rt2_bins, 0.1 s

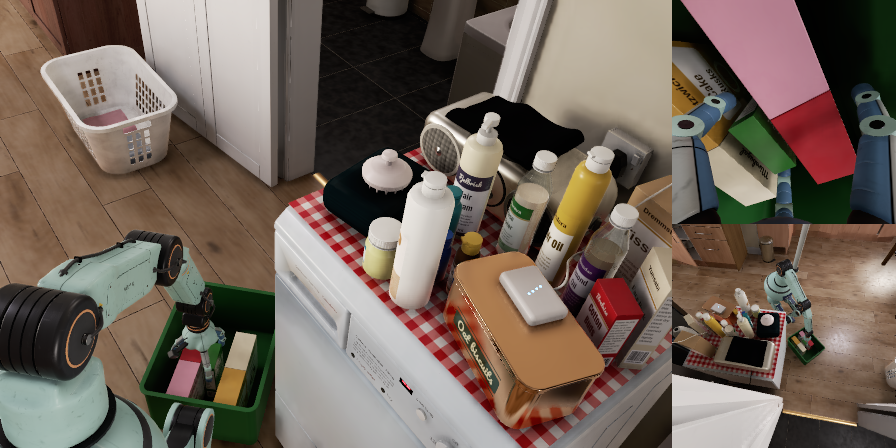R 449 -43 152, -1 -1 -100, 89 45 -1, 131, tips 0 -67 147, 75 43 145, -58 34 147. Camera -497 -405 1629, 72 2 -69, 10 -99 7

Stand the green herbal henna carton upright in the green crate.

0 128 128 134 128 128 128 21 128 128 128 128 128 128 128 128 128
